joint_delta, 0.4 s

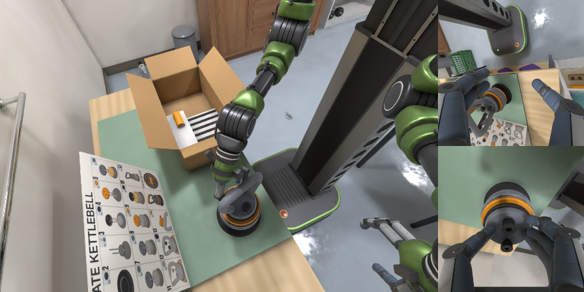R joints -37 7 83 3 -49 -166, 465 112 162, -9 19 -98, -90 -44 0, 50, tips 0 -34 145, 12 33 146, -12 34 146. L joints 46 -14 125 -6 -97 -157, 264 391 263, -15 -40 -90, 30 85 -43, 70, tips 0 44 145, 12 -43 147, -12 -43 147. Torso joints 780. Base. Camera 575 333 776, -18 -52 -83, -92 40 -5

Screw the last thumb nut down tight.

R502494497512532488487t500507500i500493500m500492500 L500500500500500500501t500500500i500500500m500500500 B500500500
